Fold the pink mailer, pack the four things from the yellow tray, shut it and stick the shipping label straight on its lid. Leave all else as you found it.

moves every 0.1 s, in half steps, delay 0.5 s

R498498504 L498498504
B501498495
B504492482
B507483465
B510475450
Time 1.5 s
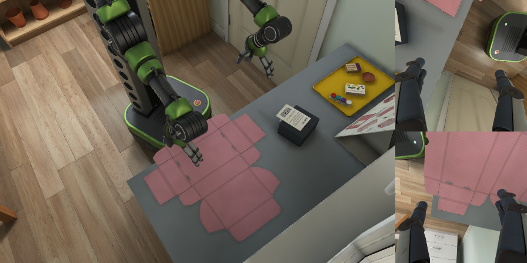C559 R466741376500600500582500442126t500425646i512574647m488574647e434655434 L539741468500600500418500557126t500575645i512426647m488426647e505648520

B512469439
R494502492 B514466433
B514466431
B513468435
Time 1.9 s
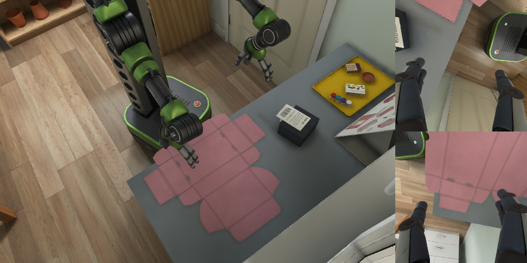C559 R460740374500600500580500440126t500425646i512574647m488574647e432655432 L536741463500600500420500560126t500575645i512426647m488426647e504648517

B510473444
B508480457
B505488473
R505494509
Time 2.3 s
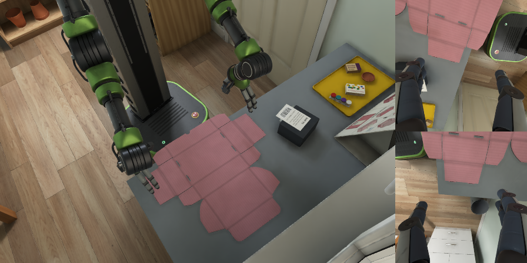C559 R425741353500600501567500426126t500425646i512574647m488574647e410655418 L516741427500600500432500574126t500575645i512426647m488426647e496648489

hold
hold
hold
L496496501
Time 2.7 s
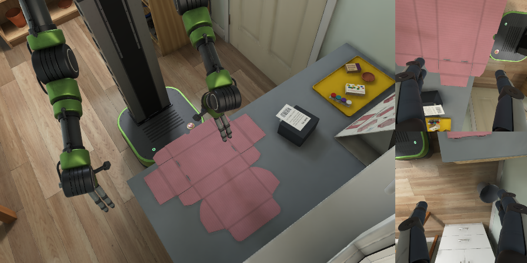C559 R393741343501600501555500417126t500425646i512574647m488574647e386655409 L495741402500600501444500583126t500575645i512426647m488426647e483649465

hold
hold
hold
hold
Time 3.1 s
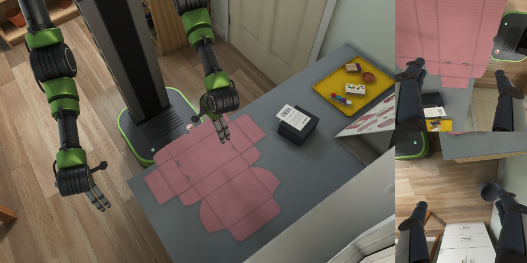C559 R393741344500600500555500416126t500425646i512574647m488574647e384655408 L495741402500600500445500583126t500575645i512426647m488426647e482648463

hold
hold
hold
hold
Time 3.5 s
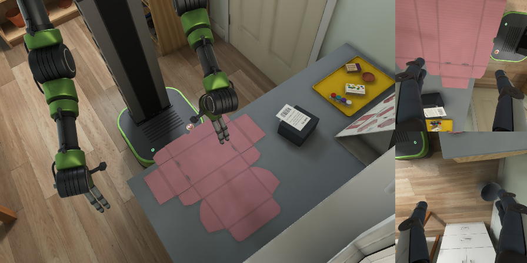C559 R392741343500600501555500416126t500425646i512574647m488574647e384655408 L494741401500600500445500584126t500575645i512426647m488426647e482648462

Rt500499500i500501500m500501500
Rt500493497i500507497m500507497
Rt500484491i500516491m500516491
Rt500477484i500523485m500523485
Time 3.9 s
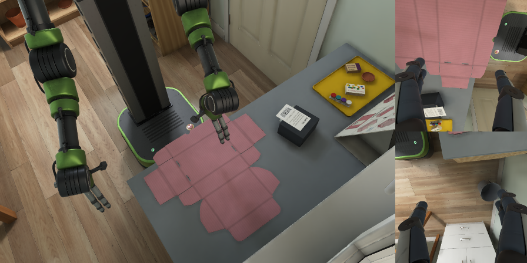C559 R393741343500600500555500416126t500425646i512574647m488574647e384655408 L494741402500600500445500583126t500575645i512426647m488426647e482648462

Rt500479485i500522485m500522485
Rt500487489
hold
hold
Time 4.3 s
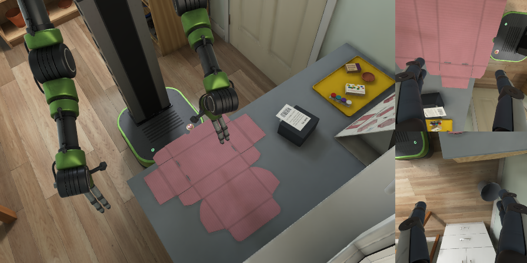C559 R392741343500600501555500416126t500423645i512576646m488576646e384655408 L494741401500600500445500583126t500575645i512426647m488426647e482648462

Rt500499499i500501499m500501499
R507498502499504498500 L500502506497496500500t500494500i500506500m500506500
R523504496499514496500 L493514511492486499500t500488500i500512500m500512500
R539508491498524491500 L487524519484474500500t500488500i500512500m500512500
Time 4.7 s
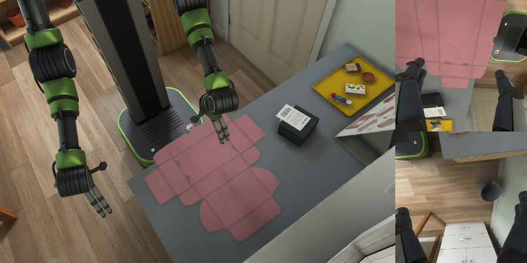C559 R393741343500600500555500416126t500398628i512601630m488601630e384655408 L494741401500600500445500583126t500575645i512426647m488426647e482648462

R553510489497534487500 L480522532476462499500t500489500i500511500m500511500
R562510490498540486500 L476514546470456499500t500489500i500511500m500511500
R566508494498544486500 L474504559468452496500t500489500i500511500m500511500
R570502499500546484500 L468486577465450495500t500489500i500511500m500511500
R573498506501548483500 L465468592464450494500t500489500i500511500m500511500
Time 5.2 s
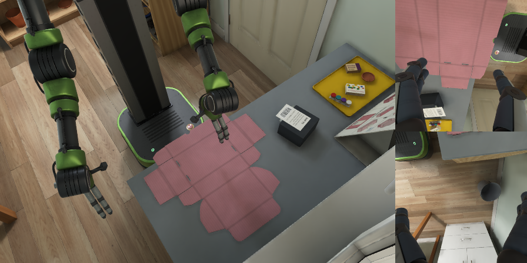C559 R394741343501600500553500415126t500398627i512602629m488602629e384654407 L494741402500600499443501582119t500569646i512432647m488432647e482650464

R578492513501552483500 L460450611460450489500t500489500i500511500m500511500
R583486522501556483500 L454434629456448485500t500498500i500502500m500502500
R588480531501558483500 L448420650452446480500t500499500i500501500m500501500
R593474542503560482500 L446406666449444477500t500498500i500502500m500502500
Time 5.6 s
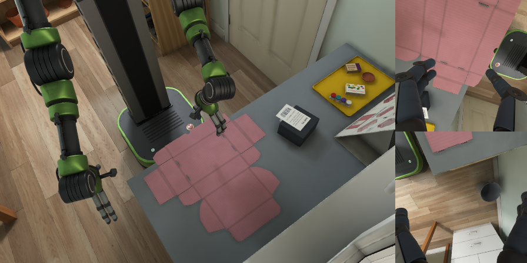C559 R402743340507600499538496407126t500398627i512602629m488602629e387648401 L491745406502599488429510569094t500557646i512445647m488445647e477664483

R596466550502560480500 L450402665453450475500t500483497i500513498m500513498
R598462558500560482500 L462414639459460477500t500496500i500505500m500505500
R602458563497560481500 L474434600469474482500t500491498i500508499m500508499
R605456569496558483500 L487462556480486488500t500505501i500497501m500497501
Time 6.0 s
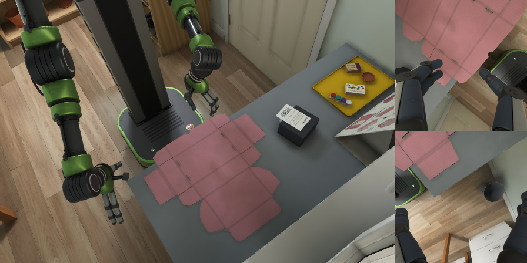C559 R415743341515599496507495400126t500398627i512602629m488602629e388648401 L485739422515593468413528540068t500543646i512458647m488458647e466675516

R607454572494558484500
R608452576496558485500
R611452579493558485500 Lt500502500i500499500m500499500
R616450585491556486500
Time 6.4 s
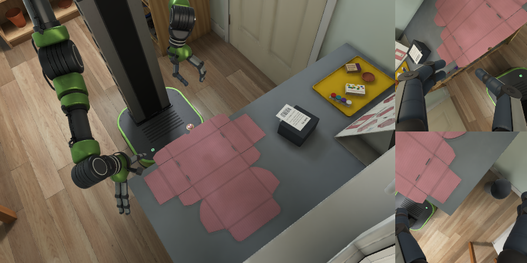C559 R431739348522597490473496404126t500398627i512602629m488602629e388659415 L477724447538580453411545505052t500534645i512465646m488465646e459670558

R613454582491552489500
R596462571492544491500
R571474550494534492500
R540486529
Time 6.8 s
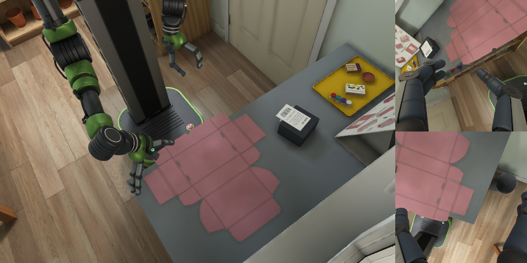C559 R448732358525595480443497418126t500398627i512602629m488602629e387668432 L476720454545574449413550495059t500538646i512463647m488463647e461666569

hold
hold
hold
R497498503
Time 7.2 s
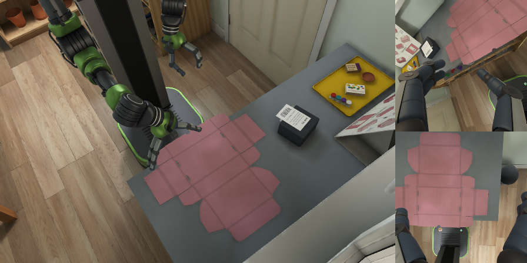C559 R466725370522592468422497438126t500398627i512602629m488602629e387672445 L476720454545573449414550495059t500539645i512463647m488463647e461665569

hold
hold
hold
R497498503 L498500504
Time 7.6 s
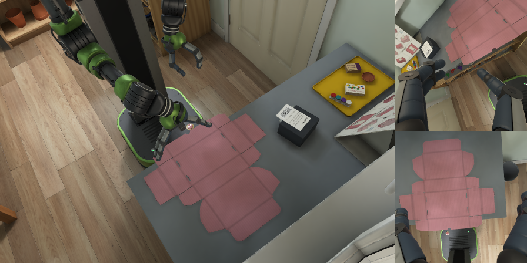C559 R471723374521591465416498445126t500398627i512602629m488602629e387673448 L476720454545573449413550495059t500539645i512463647m488463647e461666569

hold
hold
hold
L498498501
hold
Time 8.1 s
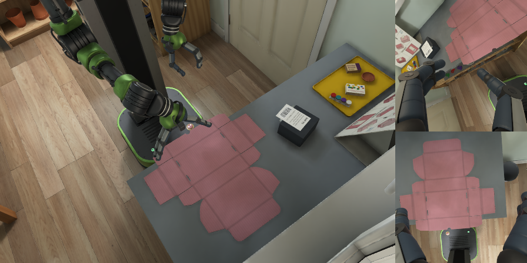C559 R471723374521591465416498445126t500398627i512602629m488602629e387673448 L476720454545573449413550495059t500539645i512463647m488463647e461666569

hold
R498504501 L498502501
R498512501e500512500 L498512501e502514499
R498524501e500526500 L498526501e502528499
R498538501e500542500 L498540501e502544499
R498550501e500552500 L498552501e502552499
R498562501e500556500 L498562501e502556499
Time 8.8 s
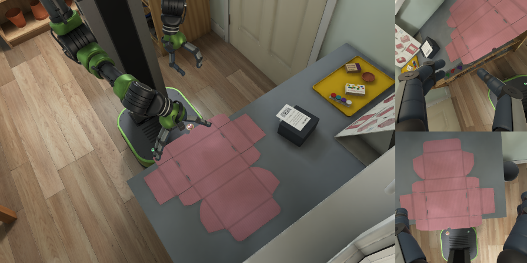C559 R471723374521591465417498445126t500398627i512602629m488602629e387673448 L476720454545573449413550495059t500539645i512463647m488463647e461665569

R498568501e500556500 L498568501e500558497
R498564501e500556500 L498564501e502556499
R498560501e500556500 L498560501e500556500
R498552501e500556500 L498552501e500556500
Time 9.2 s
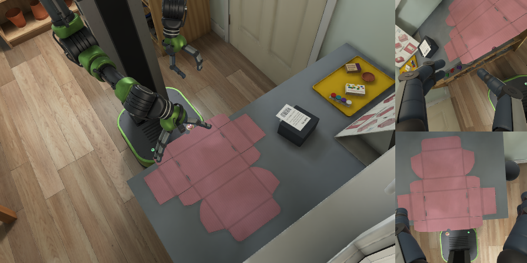C559 R471727374521591465417498445126t500398627i512602629m488602629e387676448 L476724454545573449414550495059t500539645i512463647m488463647e461669569

R498552501e500556500 L498552501e500556500
R498554501e500556500 L498554501e500556500
R498554501e500556500 L498554501e500556500
R498554501e500556500 L498556501e500556500
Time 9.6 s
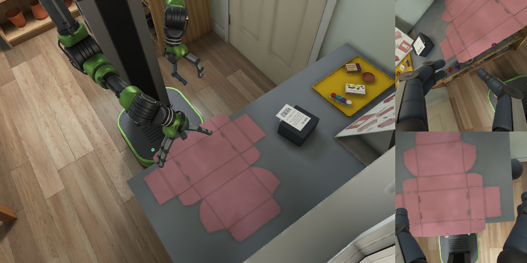C559 R471738374521591465416498445126t500398627i512602629m488602629e387685448 L476735454545573449414550495059t500539645i512463647m488463647e461678569

R498554501e500556500 L498556501e500556500
R498552501e502556499 L498554501e500556500
R498552501e502556499 L498552501e500556500
R498554501e502556499 L498554501e500556500
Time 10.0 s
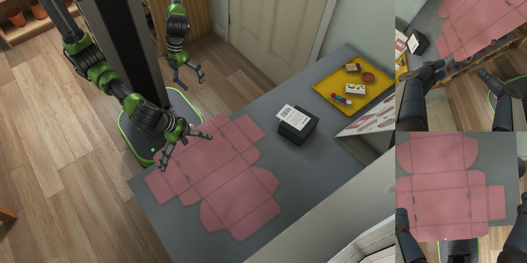C559 R471747374521591465416498445126t500398627i512602629m488602629e387694448 L475744454545573449414550495059t500539645i512463647m488463647e461686569

R500554500e502556499 L498554501e500556500
R500556500e502556499 L498556501e500556500
R498554501e500556500 L498554501e500556500
R498554501e500556500 L498554501e500556500
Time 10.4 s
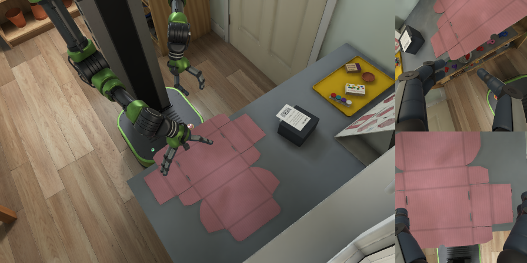C559 R471756374521591465417498445126t500398627i512602629m488602629e386703448 L475753454545573449414550495059t500539645i512463647m488463647e461695569

R498550501e500556500 L498550501e500556500
R498542501e500556500 L498542501e500556500
R498530501e500544500 L498530501e500544500
hold
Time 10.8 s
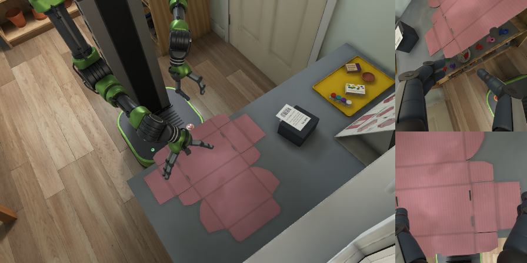C559 R471765374521591465417498445126t500398627i512602629m488602629e387712448 L475762454545573449414550495059t500539645i512463647m488463647e461704569

hold
hold
hold
R500524500 L500502500
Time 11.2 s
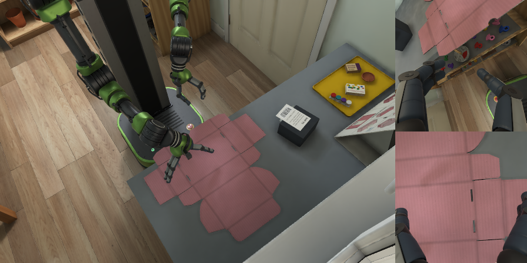C559 R471773374521591465417498445126t500398627i512602629m488602629e387721448 L475769454545573449413550495059t500539645i512463647m488463647e461713569

R500546500500502500500
R500564500
R498568501
R498556501
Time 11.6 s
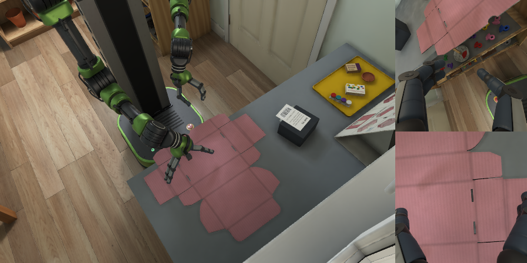C559 R471774374521591465417498445126t500398627i512602629m488602629e386724448 L475771454545573449413550495059t500539645i512463647m488463647e461717569

R497540503
R490526513
R482524523
R474524537m500497502
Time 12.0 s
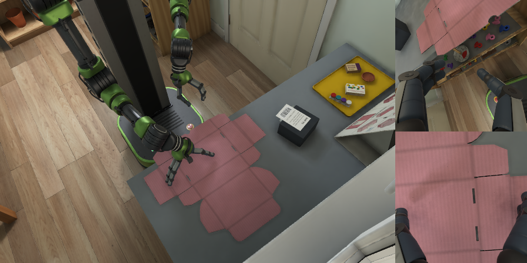C559 R471779374521591465416498446126t500398627i512602629m488602629e387724448 L475771454545573449413550495059t500539645i512463647m488463647e461717569

R464524551 L500500500
R459524560m500496503
R456524566
R457524564m500496503
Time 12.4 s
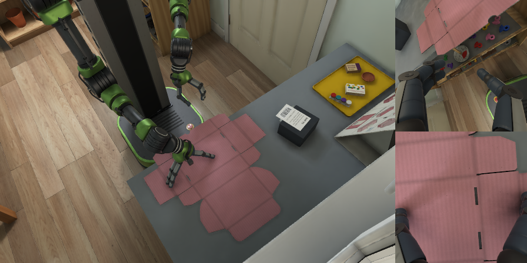C559 R471784374521591464416498446126t500397627i512602629m488604627e387724448 L475771454545573449414550495059t500539645i512463647m488463647e461717569

R458524562
R462524555m500495504
R467522548t500502502
R479522531
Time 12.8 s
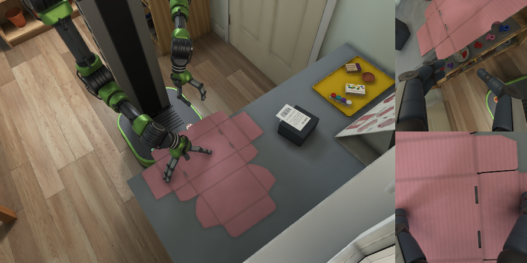C559 R467785380521591464416498446126t500396626i512602629m488604627e383725453 L475771454545573449413550495059t500539645i512463647m488463647e461717569

R489522512m500494504
Rt500503503
Rt500504503m500494504
Rt500505504
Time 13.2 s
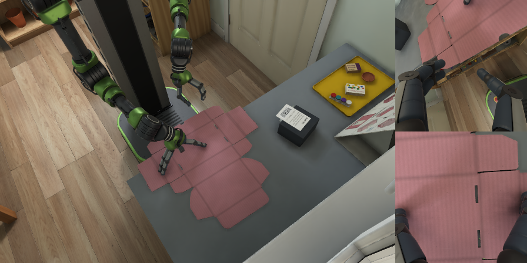C559 R462785388521591464416498446126t500396626i512602629m488604627e376727460 L475771454545573449414550495059t500539645i512463647m488463647e461717569

hold
hold
L499518493497504497500
Rt500504504 L497538484495508491500
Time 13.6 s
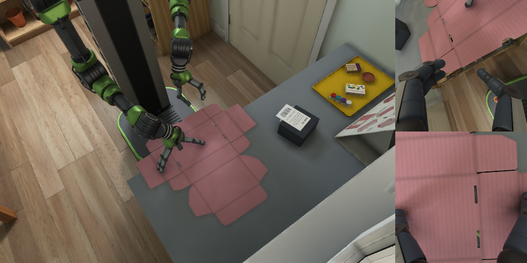C559 R461785390520591464416497446126t500394624i512602629m488603628e375727462 L475771454545573449414550495059t500539645i512463647m488463647e461717569

Rm500494504 L497560474489514483500
R495524504t500505504 L500568463484520474500
L512554449479526468500
Rt500507506 L522526440476528465500
L523484447483520473500
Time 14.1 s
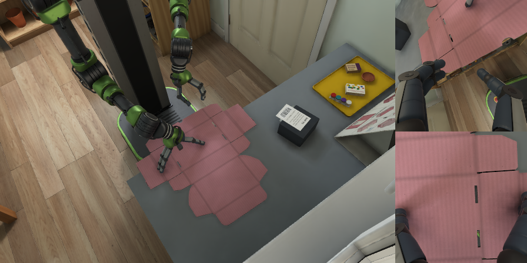C559 R461784390521591464416498446126t500396626i512602629m488603628e375727462 L475771454545573449414550495059t500539645i512463647m488463647e461717569

Rt500506505 L519450463491508486500
Rt500507505 L517426473501492504500
L521416472508480519500
L532424455514470532500
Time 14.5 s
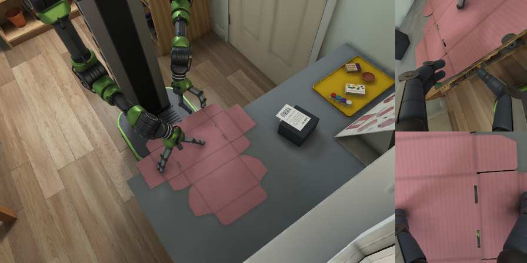C559 R461785390521591464416497446126t500396626i512602629m488603628e375727462 L476781449548563439420560499059t500539645i512463647m488463647e464718567

Rm500493505 L545440439519466541500t500496500
L554464424520466546500t500494500
L560486419519472547500t500493500
Rt500504503 L553506427513478544500t500493500
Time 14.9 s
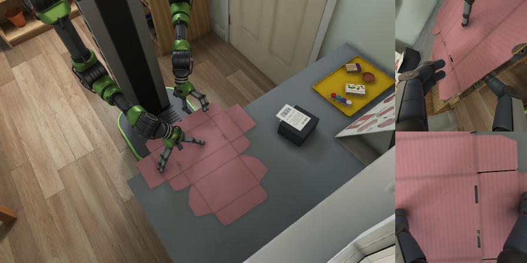C559 R461785390521591464416498446126t500396626i512602629m488603628e375727462 L479777442549553431427568501060t500540645i512463647m488463647e462719565

L545516442508486538500t500493500
L529516463t500493500
Rt500503503m500492506 L517512480500494513500
Rt500503502
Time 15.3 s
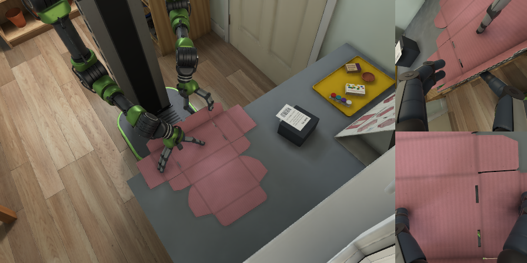C559 R461784390521591464416498446126t500398628i512602629m488603628e375727462 L484767437548567443417555494063t500543645i512463647m488463647e459724551

L502504496
R494524505501498502500t500504503
Rm500491506 Lt500498500
L501492507503498503500
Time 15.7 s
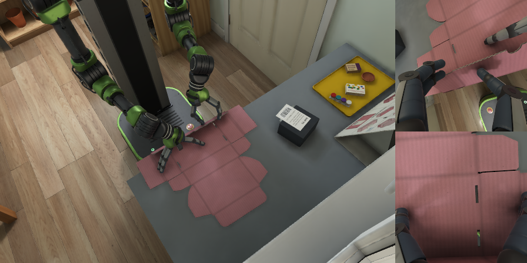C559 R461784390521591464416498446126t500398628i512602629m488603628e375727462 L491768426536581454407534488058t500538646i512463647m488463647e460727534

Rt500502502 L501476523505494509500t500499500
L503460547505492519500
L506454576504490530500t500500499
L513472599503492534500
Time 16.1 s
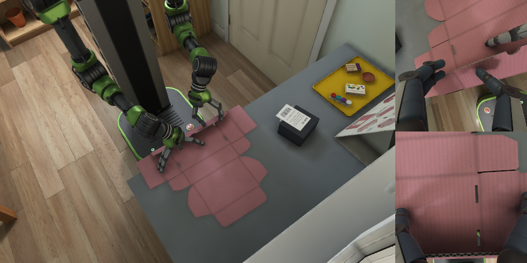C559 R461784390521591464416498446126t500398627i512602629m488603628e375727462 L492769425534582454406532487057t500537646i512463647m488463647e461727533

L518504615500492537500t500501500
Rt500505504 L532540616497494537500
L553564607492492538500t500501501
L568570581488492536500t500501500
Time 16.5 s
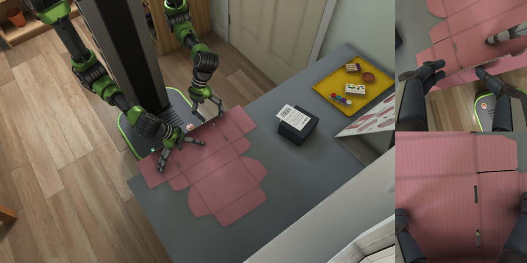C559 R461784389520591464415497447126t500396626i512602629m488602629e375727462 L492765429530585456405527486057t500537646i512463647m488463647e460727534

L572562549484488531500
L560544522487490522500
L538526508492492512500
Rm500493505
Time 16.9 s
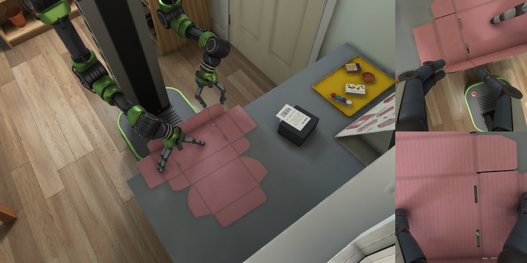C559 R461784389520591464415497447126t500397626i512602629m488602629e375727462 L496766447514589457402507482058t500538645i512463647m488463647e453725541

hold
L502500499
hold
hold
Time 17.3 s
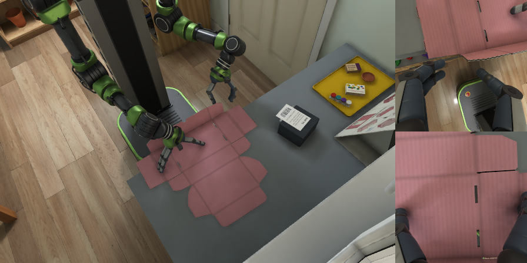C559 R461784389520591464416498447126t500397627i512602629m488602629e375727462 L506775455502587450403489477059t500538645i512463647m488463647e450726535

hold
L500500497
L502500496
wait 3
L499500498
hold
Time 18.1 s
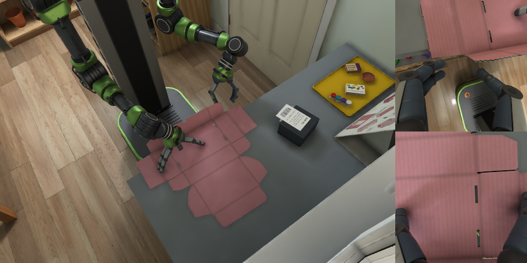C559 R461784389521591464416498446126t500397627i512602629m488603628e375727462 L507776455502586449404488476059t500538645i512463647m488463647e451726534

Rm500492506 L500500494
Rt500503503 L506496479500502500500
L513492463497504503500
L523486444497500513500
L527484433496496524500
L520486424504490536500
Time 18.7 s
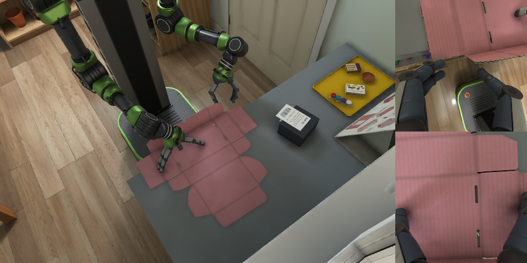C559 R461784389521591464416498446126t500397627i512602629m488603628e375727462 L507776455502586449404488476059t500538645i512463647m488463647e451726534

Rt500505504 L503488422512488542500
L477490426525486542500
L452492436535484536500
L429494455542478528500t500501501
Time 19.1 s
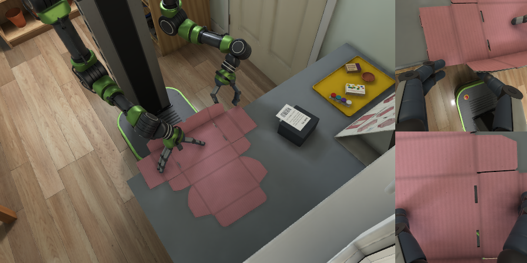C559 R461784389520591464416498447126t500396626i512602629m488603628e375727462 L510774449499586449404484477059t500538645i512463647m488463647e455727532

L416498474546472521500
Rm500491507 L410504495550466516500
L412512514550462513500t500502500
L424516525545464510500
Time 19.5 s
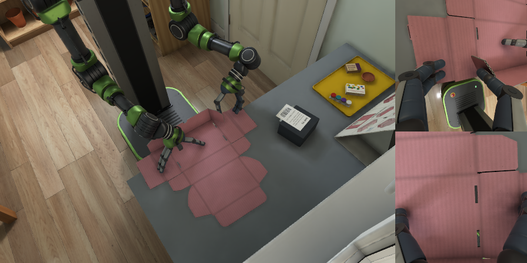C559 R461784389520591464416498447126t500397626i512602629m488603628e375727462 L510773439485587453410468470058t500538645i512463647m488463647e467727523

Rm500490507 L442514528538470508500
L465510521525482505500
L483506511
hold
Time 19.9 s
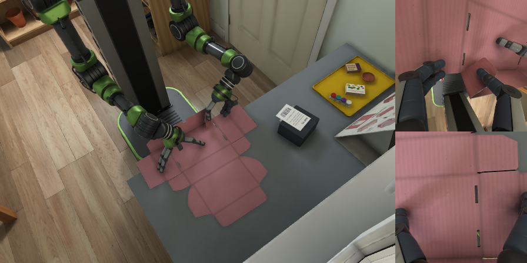C559 R461784389521591464416498446126t500397627i512602629m488603628e375727462 L496773434477594475422467447058t500538646i512463647m488463647e467727522

hold
hold
L512482498508494501500
L527462495517488504500
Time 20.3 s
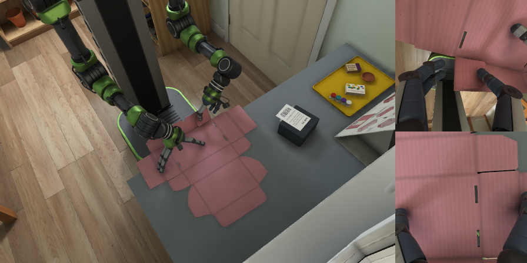C559 R461784389521591464416498446126t500397627i512602629m488603628e375727462 L488775438476597490432476431059t500539646i512463647m488463647e464727526

L550438492530478508500
L572428489539470512500
L595432488544460518500t500499500
R494522505m500490507 L610446488545454522500
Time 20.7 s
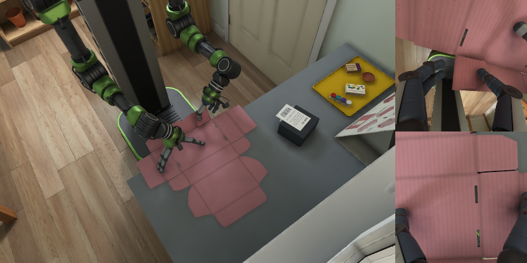C559 R461784389520591464416498446126t500397627i512602629m488603628e375727462 L487775438476597492433477429060t500539646i512463647m488463647e463727526

R496508501501502502500 L623462491542450528500
R499494498 L627474490537450532500
R499482498504496502500 L625480481531446537500
R500476503505484503500 L618482469528444539500
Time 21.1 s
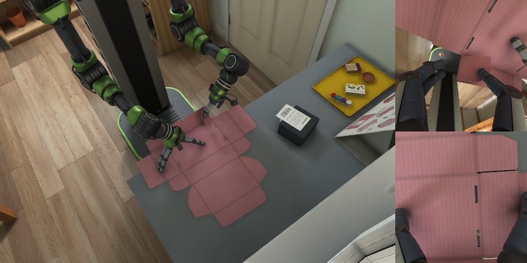C559 R461784389520591464416498446126t500397627i512602629m488602628e375727462 L493767438472596502441484421060t500540646i512463647m488463647e468727519

R496478511508472504500m500495504 L608484451525442542500
R494488521509460505500t500498499m500501500 L598486433522442545500
R492496528511454507500t500497497m500507495 L591490419516442544500
R493498529511452509500m500507495 L585492408512442545500
